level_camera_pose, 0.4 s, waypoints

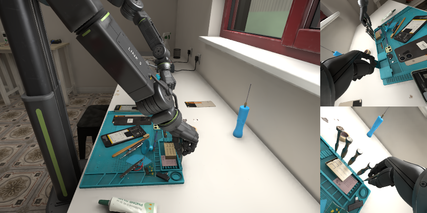R 70 353 410, -6 100 -2, 97 6 23, 1, tips 11 33 105, 21 47 105, 5 46 105, -8 35 52, -18 34 46. L 26 338 781, -6 100 -1, -38 -1 92, 0, tips 28 -65 79, 24 -89 104, 5 -33 54, -8 -32 49, -18 -31 46. Base. Camera 1180, 1 45 89, 100 -2 0
R518588353494600498597506523001t500500500i500500500m500500500r500500500l500500500 L506585445494600499462499592000t500500500i500500500m500500500r500500500l500500500 B500500500

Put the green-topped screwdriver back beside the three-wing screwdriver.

R518590353494600498597506523000t502506498i499496499m500498499l500501498 L507585445494600499462499592000i500497498
